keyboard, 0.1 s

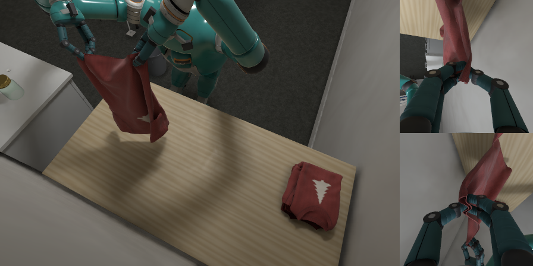R -346 521 519, 29 64 -71, 56 48 67, 0, tips 0 -6 142, 12 7 145, -12 8 145. L -153 441 423, -64 75 -17, -5 -27 -96, 0, tips 0 5 143, 12 -7 145, -12 -6 145. Base. Camera 950, 1 90 44, 100 -1 0

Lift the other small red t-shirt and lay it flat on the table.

R> a2 r8 w4 i1 q1 j2 L> d2 f2 w3 k1 e3
